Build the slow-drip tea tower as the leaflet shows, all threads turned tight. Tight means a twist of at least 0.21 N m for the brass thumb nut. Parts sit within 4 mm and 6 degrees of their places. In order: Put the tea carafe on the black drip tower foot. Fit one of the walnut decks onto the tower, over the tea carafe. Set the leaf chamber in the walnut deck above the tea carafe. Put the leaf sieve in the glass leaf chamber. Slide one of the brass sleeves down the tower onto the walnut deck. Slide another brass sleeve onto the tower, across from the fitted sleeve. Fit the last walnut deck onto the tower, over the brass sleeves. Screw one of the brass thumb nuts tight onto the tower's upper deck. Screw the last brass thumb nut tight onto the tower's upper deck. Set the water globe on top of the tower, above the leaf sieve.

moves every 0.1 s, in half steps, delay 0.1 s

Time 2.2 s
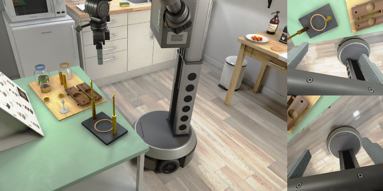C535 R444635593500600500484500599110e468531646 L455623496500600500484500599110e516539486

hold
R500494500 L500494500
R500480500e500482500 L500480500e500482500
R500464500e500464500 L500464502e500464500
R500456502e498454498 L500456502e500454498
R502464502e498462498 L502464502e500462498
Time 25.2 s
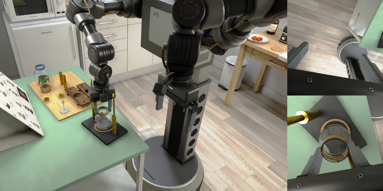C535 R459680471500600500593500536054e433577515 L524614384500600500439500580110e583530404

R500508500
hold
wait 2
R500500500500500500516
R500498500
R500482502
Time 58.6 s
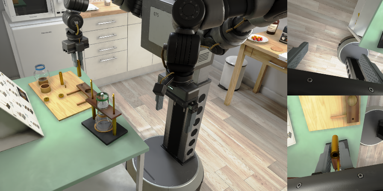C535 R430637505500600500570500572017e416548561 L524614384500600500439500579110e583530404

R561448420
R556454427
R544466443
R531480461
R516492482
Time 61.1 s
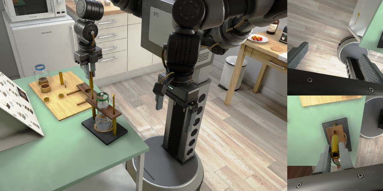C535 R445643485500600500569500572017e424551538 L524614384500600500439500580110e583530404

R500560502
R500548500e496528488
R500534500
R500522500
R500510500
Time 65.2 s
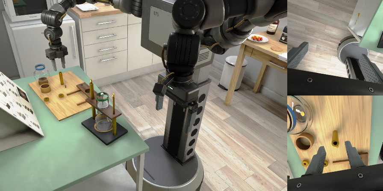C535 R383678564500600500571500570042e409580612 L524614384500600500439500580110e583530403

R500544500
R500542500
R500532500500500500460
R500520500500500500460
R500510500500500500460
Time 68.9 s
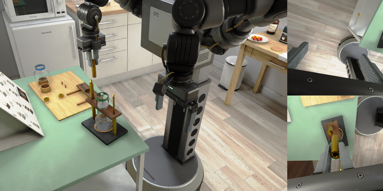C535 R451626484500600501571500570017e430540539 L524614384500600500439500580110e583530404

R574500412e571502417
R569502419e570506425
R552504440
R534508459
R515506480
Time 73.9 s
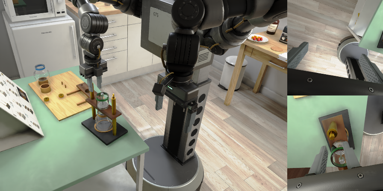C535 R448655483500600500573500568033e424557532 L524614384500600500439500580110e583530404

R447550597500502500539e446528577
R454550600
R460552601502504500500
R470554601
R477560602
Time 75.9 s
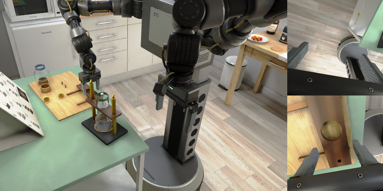C535 R433697536500600500576500565072e405592578 L524614384500600500439500580110e583531404

R498524500
R500510500500500500460
R502498500500500500460
R502496502500500500460
R500496500500500500460
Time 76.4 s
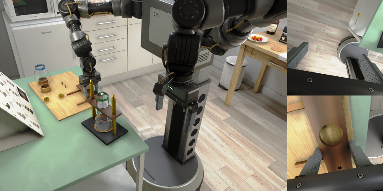C535 R433700536500600500576500566058e405596578 L524614384500600500439500580110e583531404

R498498500500500500490
R500498500500500500490
R500500500500502500490
hold
hold
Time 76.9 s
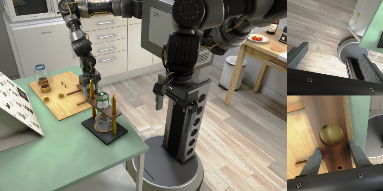C535 R433700536500600500576499565057e405596578 L524614384500600500439500580110e583531404

hold
R502480500
R506460497
R518436485500498502500
R535424475
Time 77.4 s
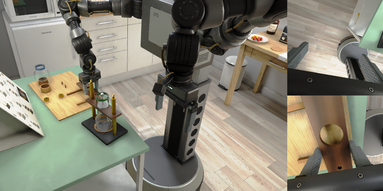C535 R433695536500600500576500565057e405593578 L524614384500600500439500580110e583531404

R553420460500498500500e507436434
R562426451500498500500e513442419
R564428442502496500500e521442406
R564432438502496500500e525442407
R559430435e532438413
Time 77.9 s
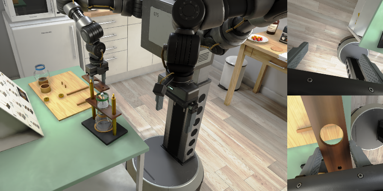C535 R448675522500600500574500567057e408576557 L524614384500600500439500579110e583530404

R557430431500496498500e537440422
R550430428e544438427
R545430423500496500500
R539430420
R535430418500496500500
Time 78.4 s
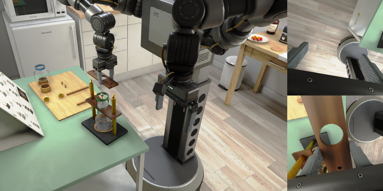C535 R461657504500600501572500569057e419561539 L524614384500600500439500580110e583530404

R526430415
R522434416
R515442409498498500500
R508454402498496500500
R501474399500496500500
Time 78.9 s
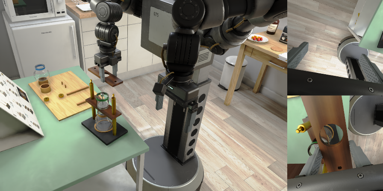C535 R466643484500600500571500570057e428552530 L524614384500600500439500580110e583530404

R498492403500496500500
R497508426
R497514452
R497512478
hold
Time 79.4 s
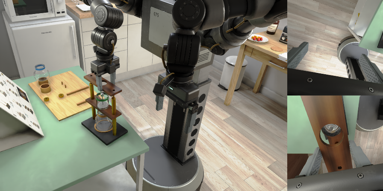C535 R465643465500600501569499572057e439553517 L524614384500600500439500580110e583530404

hold
hold
hold
R500502502500498500500
R499504506
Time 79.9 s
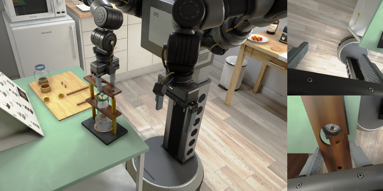C535 R465643465500600500569500572057e439554518 L524614384500600500439500580110e583530404

R497504507
R497504505
R498508500
R500512500
R502514500
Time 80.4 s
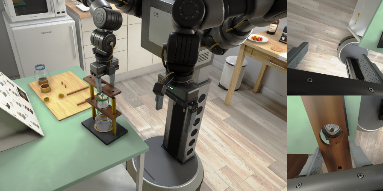C535 R465644466500600500569500573057e438554518 L524614384500600500439500580110e583530404

R502516500
R500516500
R500516500
R500514502
R500512502
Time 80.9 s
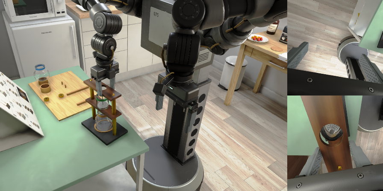C535 R465649466500600500569500573057e438558517 L524614384500600500439500580110e583530404

R500508500
hold
hold
hold
R500502500500500500516
hold
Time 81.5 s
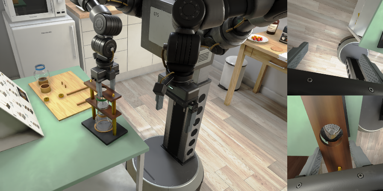C535 R465650466500600500569500573057e438558517 L524614384500600500439500580110e583530404

hold
hold
R500496502
R498480502e505478505
R495462505
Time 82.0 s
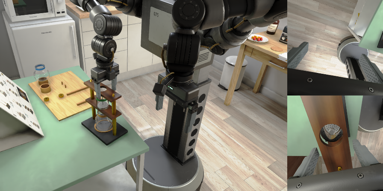C535 R465649466500600500569500573073e438558517 L524614384500600500439500580110e583530404

R473452524500498500500
R448456548500496500500
R427476565500496500500
R416498575500494500500
R412514577500494500500
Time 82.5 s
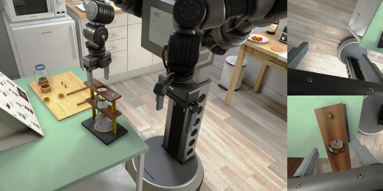C535 R452641478500600500567500575073e429551531 L524614384500600500439500580110e583530404

R414520575500494500500
R418530575
R423542570500496500500
R427558567502494500500
R429568565502494500479
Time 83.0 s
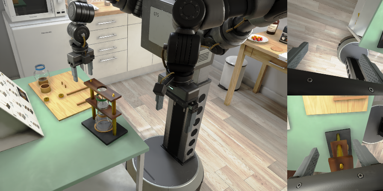C535 R434648494500600500564500577073e418554547 L524614384500600500439500580110e583530404

R432572560500496500500e468542555
R432574558500496500500
R434572558500496502500
R434572560500496502500
R434574560500496500500
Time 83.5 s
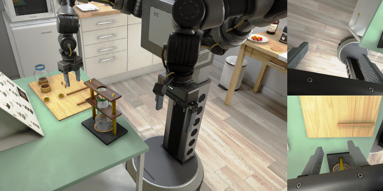C535 R416666509500600501560499580052e410566560 L524614384500600500439500580110e583530404

R432574560500496500500
R432574558498496500500
R434572558498496502500e487560550
R438570558500496502500e490558544
R443564553500496500500
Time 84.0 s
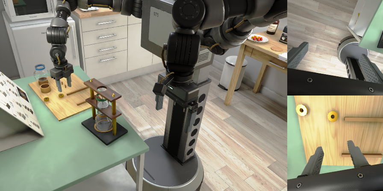C535 R398687525500600500557500582052e405582575 L524614384500600500439500580110e583530404

R453550541
R468534529
R484516512
R495506505500500502500
hold
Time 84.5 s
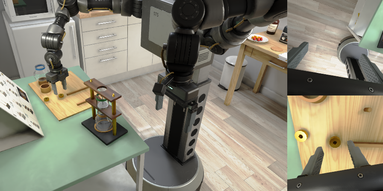C535 R391695532501600500556500583052e404587578 L524614384500600500439500580110e583530403

hold
R500516500
R500534500
R500542502
R500536500500500500460
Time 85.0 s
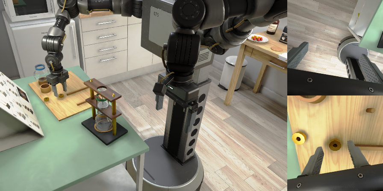C535 R391699532500600500556500583052e405590577 L524614384500600500439500580110e583530404

R500524500500500500460
R502512500500500500460
hold
R500500500500500500462
hold
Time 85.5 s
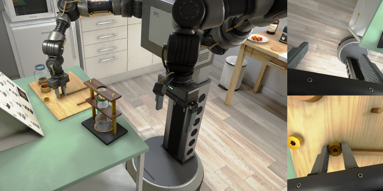C535 R391703532500600500556500583027e405593576 L524614384500600500439500580110e583530404

hold
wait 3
R500480500
R504458497500498500500
R516434484500492500500
R532420471500486500500
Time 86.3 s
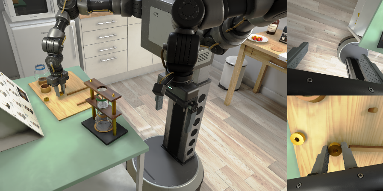C535 R391698531500600500555500583027e405591577 L524614384500600500439500580110e583530404

R546414457500478500500
R555418448500474500500
R560422443500472500500
R562424442500472498500
R562424442502470498500e515442451
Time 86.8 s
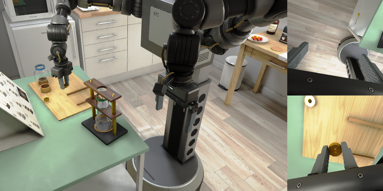C535 R405676518500600500535500594027e406575571 L524614384500600500439500579110e583530404

R562424442502470500500e520440445
R562424442500470500500
R564424442500472500500
R562424442500470498500
R562424442500470500500
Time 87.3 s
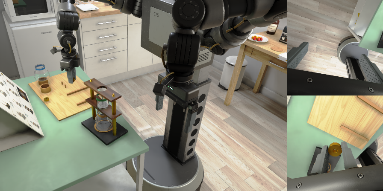C535 R419659505499600500513500599027e410563561 L524614384500600500439500580110e583530404

R562426440500470500500
R564428440500470500500
R566442438500470498500
R566460440500470500500
R552484452500476500500
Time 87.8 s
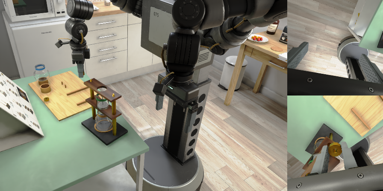C535 R437641489500600500484500599027e421550544 L524614384500600500439500580110e583530404

R536500467500484500500
R518504483500492498500
hold
hold
hold
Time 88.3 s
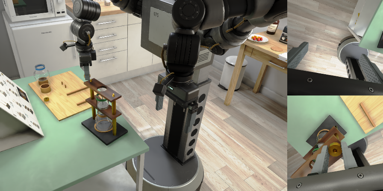C535 R442641484500600500476500597027e424550539 L524614384500600500439500580110e583530404

hold
R510500503e506492497
R517502504
R519502505
R517502504
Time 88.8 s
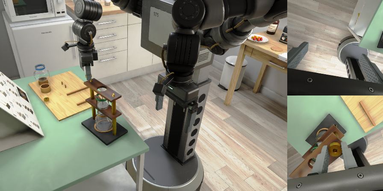C535 R444642485500600500476500597027e425549539 L524614384500600500439500580110e583530404

R510506503
R504512501
R500514500
R500514500
R500512500
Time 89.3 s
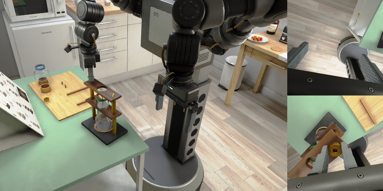C535 R446644485500600500476500597027e424550538 L524614384500600500439500580110e583530404

R500510500
hold
R500502500
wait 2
R500502500500542500500
R500502500500586500500
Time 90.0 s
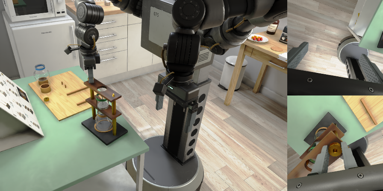C535 R446646485500600500478500598027e424552537 L524614384500600500439500580110e583530404

R500502500500612500500
R500502500500616500500
R500502500500616500500e498510498
R500502500500616500500e504496497
R500502500500614500500
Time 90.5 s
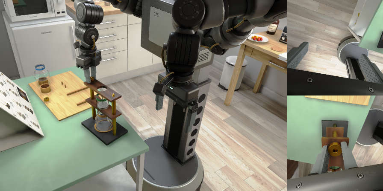C535 R446646485500600500566500575027e422555538 L524614384500600500439500580110e583530404

R500502500500612500500
R500502500500614500500e502500498
R500502500500614500500e506490497
R500502500500614500500
R498502500502614500500
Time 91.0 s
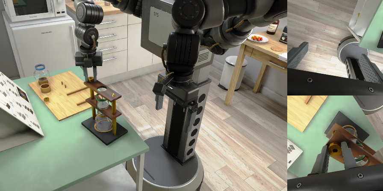C535 R445646485500600500599500488027e422555538 L524614384500600500439500580110e583530404

R498502500500614500500e504498497
R498502500500614500500
R498502500500614500500e500502500
R498502500500614500500e502498500
R498502500500614500500e506492497
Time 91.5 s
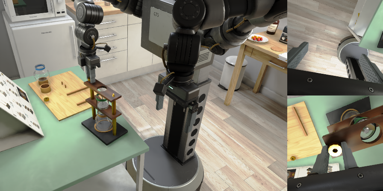C535 R445646485500600500554500416027e422555538 L525614384500600500439500580110e583530404

R498502500500614500500
R498502500500614500500
R498502500500612500500e502498498
R498502500500614500500
R500502500500614500500e500502498
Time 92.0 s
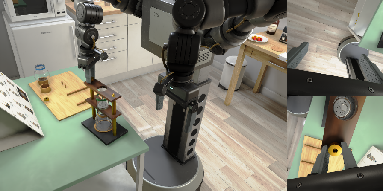C535 R445646485500600499461500408027e422555538 L524614384500600500439500580110e583530404

R500502500500614500500e500506498
R500502500500614500500e506492497
R500502502500614500500
R500502502500614500500
R500502500500614500500e494512501
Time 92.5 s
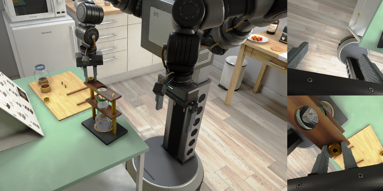C535 R445646485500600499402500481027e422555538 L524614384500600500439500580110e583530404

R500502500500606500500
R500502500500572500500
hold
hold
R500502500500500500500
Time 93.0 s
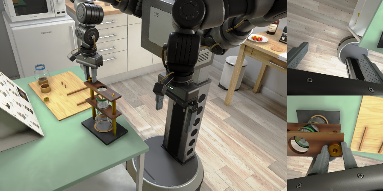C535 R446646485500600500413500549027e421557538 L524614384500600500439500580110e583530404

hold
R500502500500500500510
hold
hold
hold
R500500502500476500500
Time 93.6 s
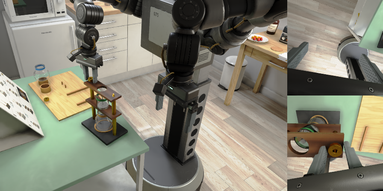C535 R445646485500600500413500550037e421557538 L524614384500600500439500580110e583530404

R500500502500434500500
R500498500500402500500
R500498500500388500500e510480499
R500498500500386500500
R500498500500386500500
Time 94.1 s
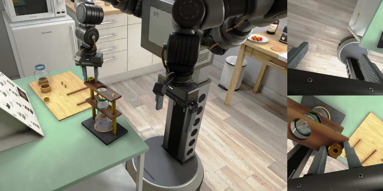C535 R445646485500600500400500495037e422555538 L524614384500600500439500580110e583530404

R500500500500388500500e510480499
R500500500500386500500
R500500500500386500500
R500498500500386500500
R500498502500388500500e512480498
